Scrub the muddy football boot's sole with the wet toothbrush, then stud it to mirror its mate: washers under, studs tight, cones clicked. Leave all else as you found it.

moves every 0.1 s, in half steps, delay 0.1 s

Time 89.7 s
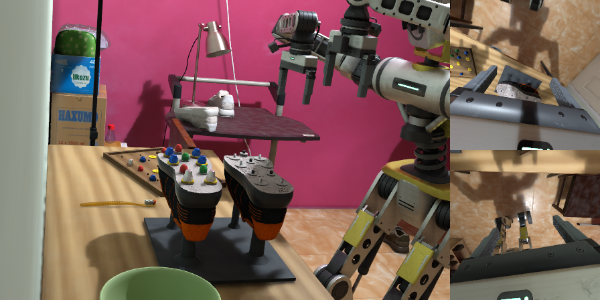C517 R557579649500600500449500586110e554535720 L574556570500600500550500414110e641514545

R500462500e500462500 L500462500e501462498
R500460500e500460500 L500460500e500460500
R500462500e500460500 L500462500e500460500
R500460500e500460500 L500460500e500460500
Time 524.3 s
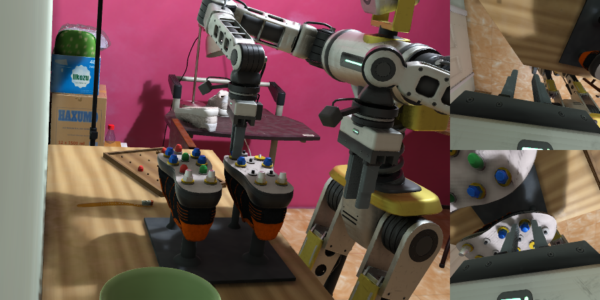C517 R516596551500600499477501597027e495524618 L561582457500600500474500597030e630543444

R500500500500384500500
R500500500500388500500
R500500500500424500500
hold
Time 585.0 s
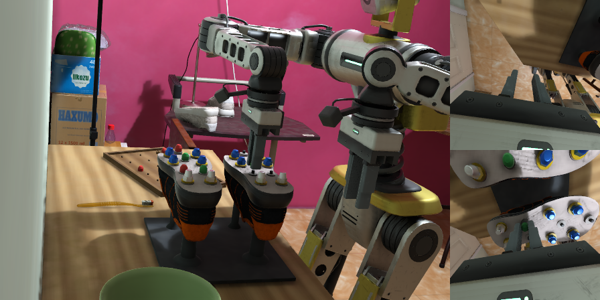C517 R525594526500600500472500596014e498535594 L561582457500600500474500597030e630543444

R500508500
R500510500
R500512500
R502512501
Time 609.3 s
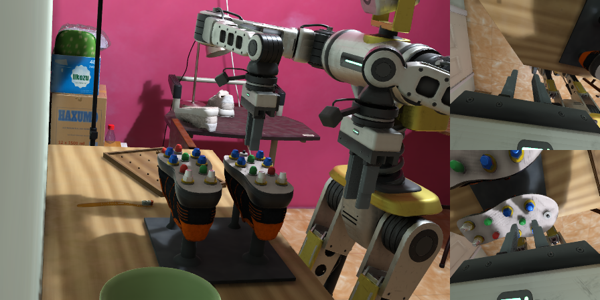C517 R523589550500600499480501598028e494533614 L561582457500600500474500597030e630543444

R457510605500558500500
R455528609503560499500
R455534609503558499500
R455532609500558500500
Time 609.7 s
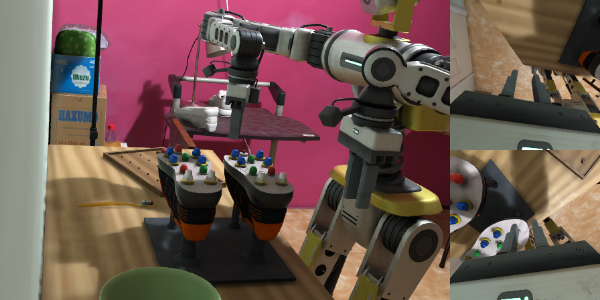C517 R514592573500600500524500597028e497535640 L561582457500600500474500597030e630543444

R454532611500558500500e567510618
R456532612502558501500e573506608
R455532609502558501500
R454532611502558501500
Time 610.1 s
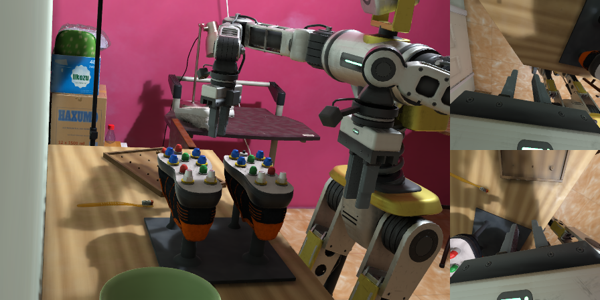C517 R504599597500600500563500577028e511538666 L561582457500600500474500597030e630543444

R454532611502560501500
R455532609502558501500
R455532609500558500500
R454532611500558500500
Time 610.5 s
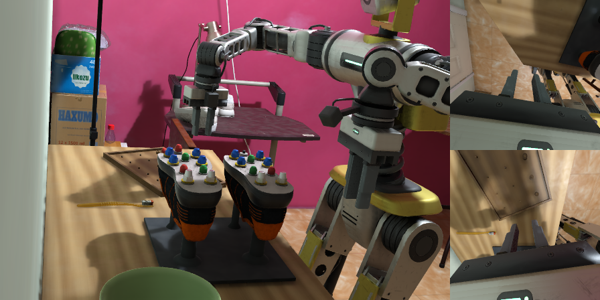C517 R493606621500600500591500542028e528539681 L561582457500600500474500597030e630543444

R454532611502558501500
R455530609502558501500
R455530609501558503500
R455532609501560503500
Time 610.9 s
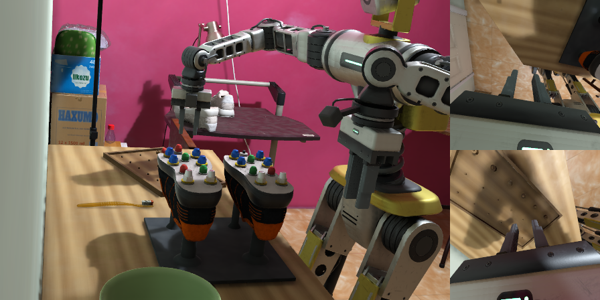C517 R483613646500600500600500498028e539539686 L561582457500600500474500597030e630543444

R455532609500558500500
R453532608500558500500
R453532608502558501500
R455532605502556501500
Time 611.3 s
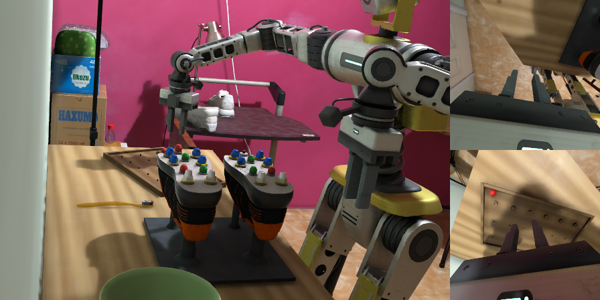C517 R473620670500600500589500454028e539539687 L561582457500600500474500597030e630543444

R459530594499552502500
R467534575499544502500
R479544548502530501500
R488548523502518501500e465512480
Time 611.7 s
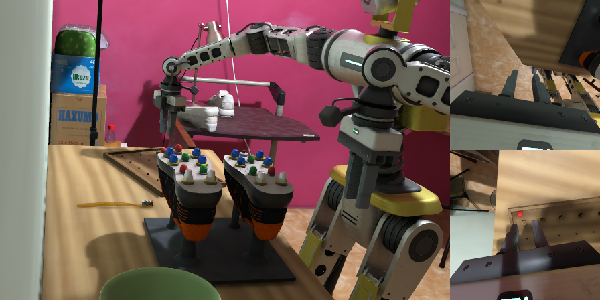C517 R465628689500600500567500425028e531542683 L561582457500600500474500597030e630543444

R493538506
R496522500
R503512499500500500500
hold
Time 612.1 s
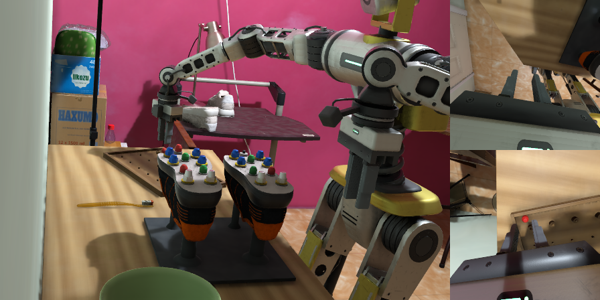C517 R464635691500600501562501422028e526544679 L561582457500600500474500597030e630544444

hold
hold
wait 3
R498518499500500500497
R498536499
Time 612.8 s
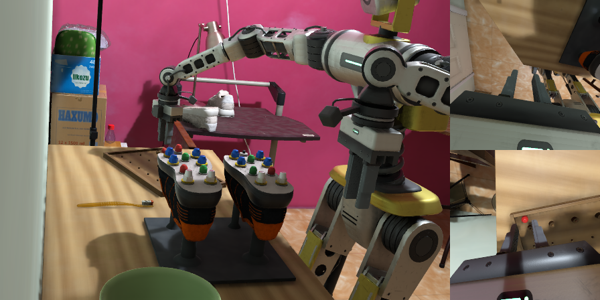C517 R464635691500600500562500422028e526544679 L561582457500600500474500597030e630544444

R501538498
R500530500
R500516500
hold
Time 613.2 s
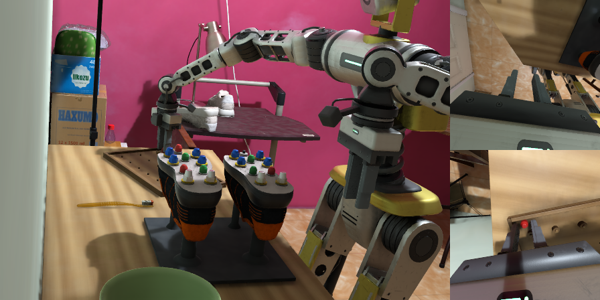C517 R464642691500600500562500422025e523547676 L561582457500600500474500597030e630544444

hold
hold
R501500503500500500475
hold
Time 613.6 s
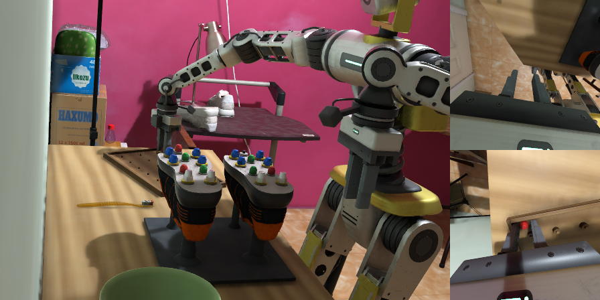C517 R464643691500600500562500422022e523548676 L561582457500600500474500597030e630544444

R500500500
hold
R500496500
R501472498
R503448493500496500500
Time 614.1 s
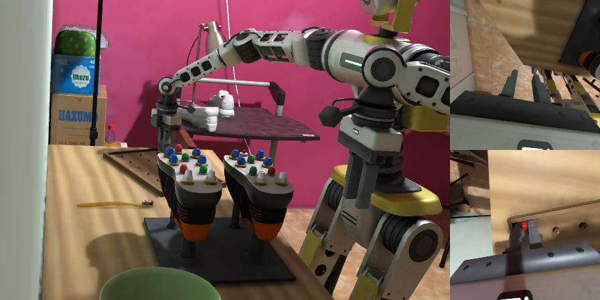C517 R464642691500600501562500422014e523548676 L561582457500600500474500597030e630544444

R514432469498474499500
R525430441498452499500
R536442417500442500500
R542456403500440500500
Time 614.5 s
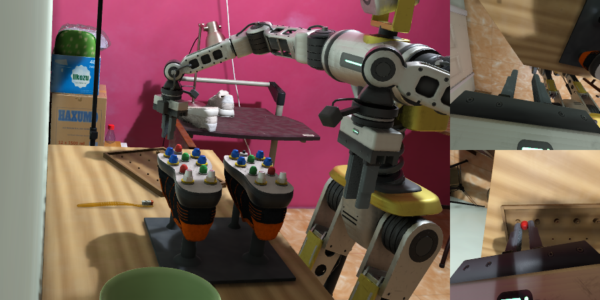C517 R468627682499600500579501439014e532541683 L561582457500600500474500597030e630544444

R544464399499440497500
R546466400499440497500
R546466398499440497500
R546466398499442497500
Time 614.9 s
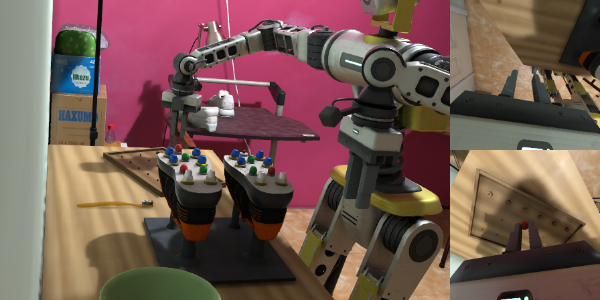C517 R478619660500600500598500481014e540539687 L561582457500600500474500597030e630544444

R546466400499442497500
R544466399498440499500
R544466399498440499500
R546466400499440497500
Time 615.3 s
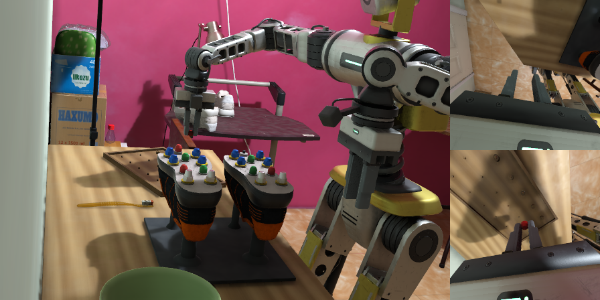C517 R488611638500600500597500526014e539539687 L561582457500600500474500597030e630544444

R546466400501440498500
R544464399500442500500
R544464399498442499500e434496461
R544466399499440497500e426490449
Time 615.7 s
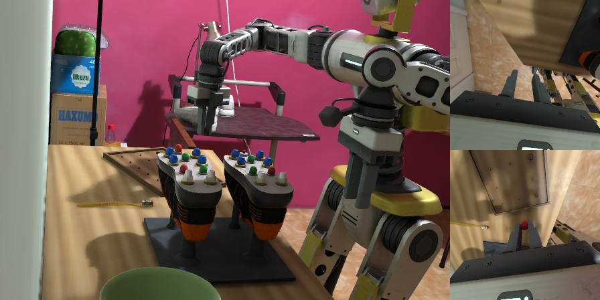C517 R498603616500600500575500566014e530540682 L561582457500600500474500597030e630544444

R543466401500440500500e422488438
R546466400498442499500e423488425 Le501500498
R546464400498442499500e425482411
R543464401500442500500
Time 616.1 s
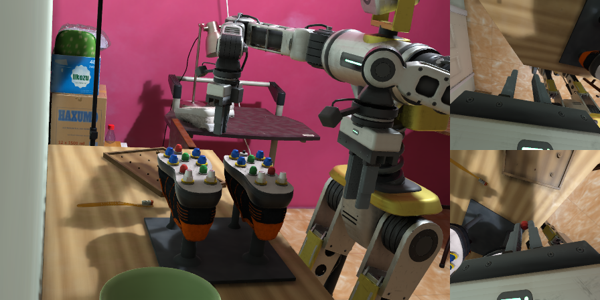C517 R507597596500600500544500590014e513537668 L561582457500600500474500597030e630543444

R543464401501442498500
R543466401499442497500
R541472406498446499500
R537484420498452499500
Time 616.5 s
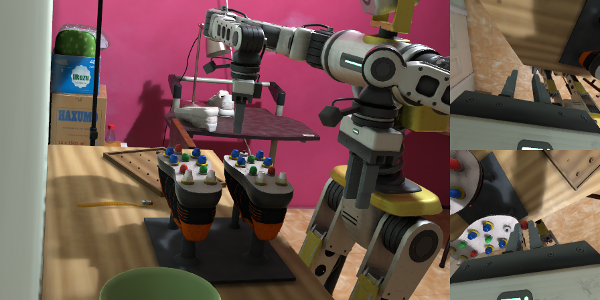C517 R517588572500600501495499600014e499533644 L561582457500600500474500597030e630543444

R525512448498466499500
R512536472498480499500
R504538491
R501528498
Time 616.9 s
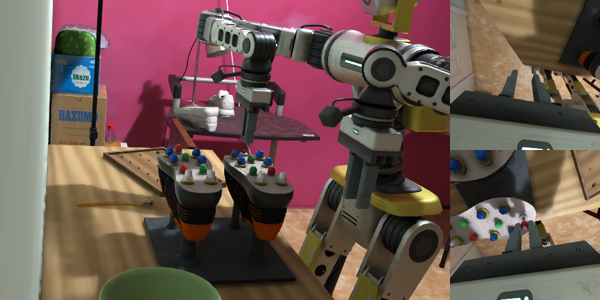C517 R522591562501600500472500596014e495534629 L561582457500600500474500597030e630543444

hold
hold
hold
R498502499
R498504499499500502500
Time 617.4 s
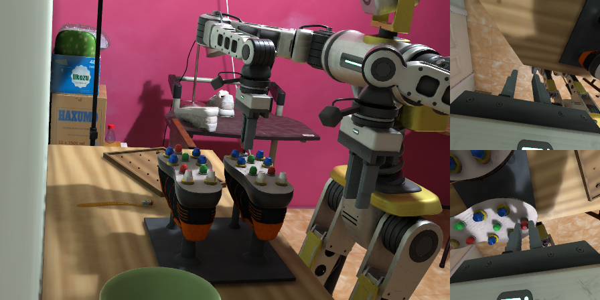C517 R522594562501600500473500596014e495536629 L561582457500600500474500597030e630543444

R499508497
R501510498
R500510500
R500510500
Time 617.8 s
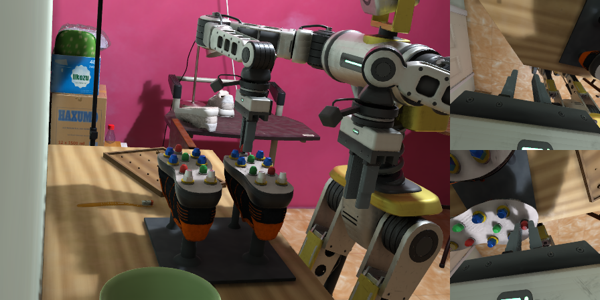C517 R522596561500600500473500596014e495537628 L561582457500600500474500597030e630543444

R500510500
R500510500e500496500
R500512500
R500516500
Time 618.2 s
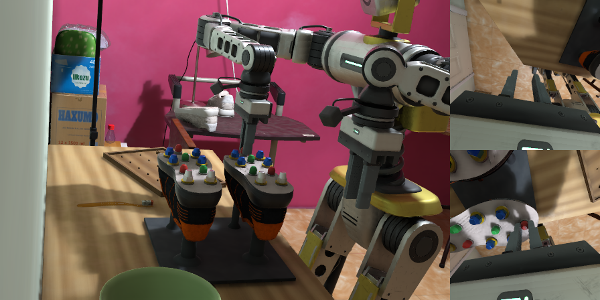C517 R522597561500600500473500596014e495537628 L561582457500600500474500597030e630543444

R500520500
R498500499
hold
hold
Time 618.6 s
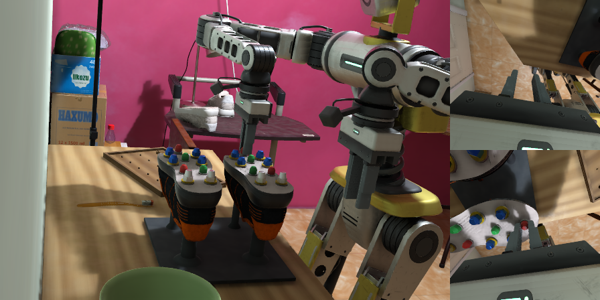C517 R522597561500600500473500596014e495537628 L561582457500600500474500597030e630543444

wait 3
R498498499
hold
R498496499
hold
hold
R500500500
hold
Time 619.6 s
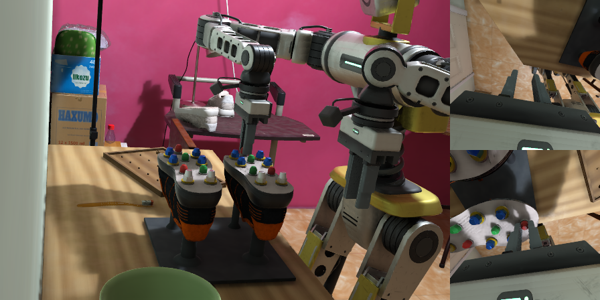C517 R522597561500600500473500596014e495537628 L561582457500600500474500597030e630543444

hold
hold
R500500500500500500515
hold
hold
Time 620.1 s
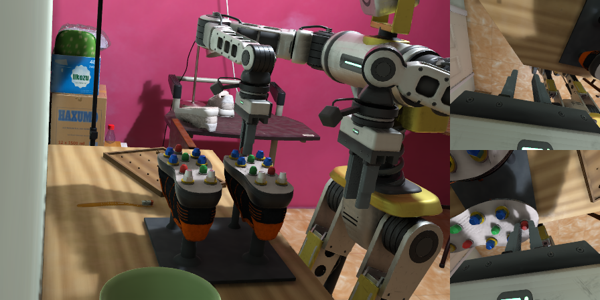C517 R522597561500600500473500596029e495537628 L561582457500600500474500597030e630543444

hold
R500490500
R498462499
R494434489
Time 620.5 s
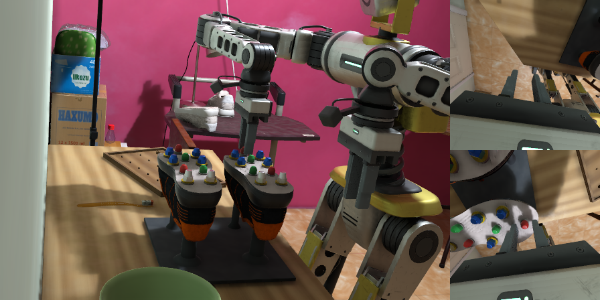C517 R522595561500600500473500596029e495536628 L561582457500600500474500597030e630543444

R484416467
R475412448
R471420442
R474432445
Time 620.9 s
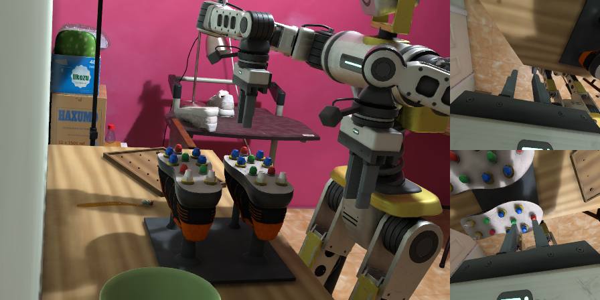C517 R518577553500600500473500596029e495528623 L561582457500600500474500597030e630543444

R476446455
R482458466
R489472476
R494484484
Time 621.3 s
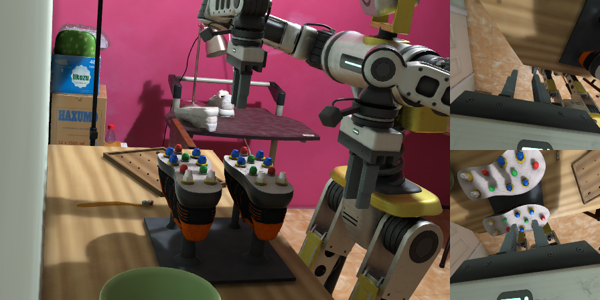C517 R513566544500600500473500596029e496522614 L561582457500600500474500597030e630543444

R496492494
R498498499
hold
hold
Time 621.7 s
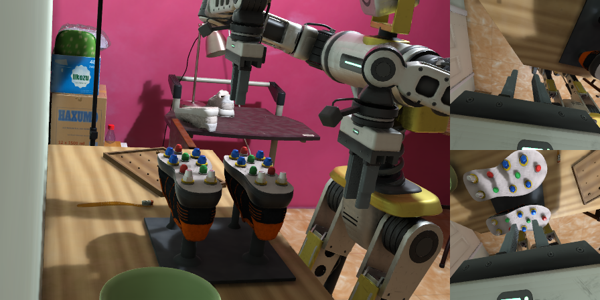C517 R513564543500600500473500596029e496521612 L561582457500600500474500597030e630543444

hold
hold
hold
hold
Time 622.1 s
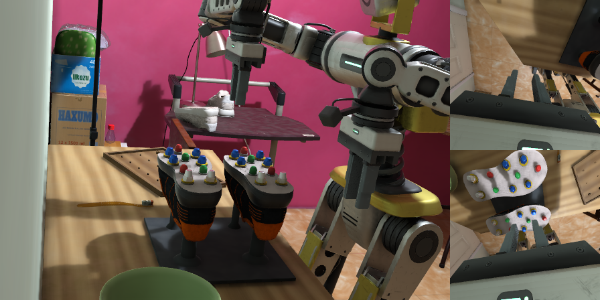C517 R513564543500600500473500596029e496521612 L561582457500600500474500597030e630543444

hold
hold
hold
hold
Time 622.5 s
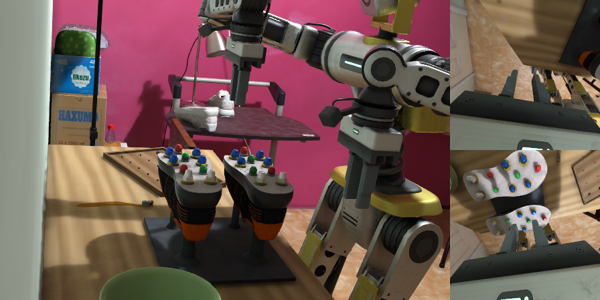C517 R513564543500600500473500596029e496521612 L561582457500600500474500597030e630543444

done
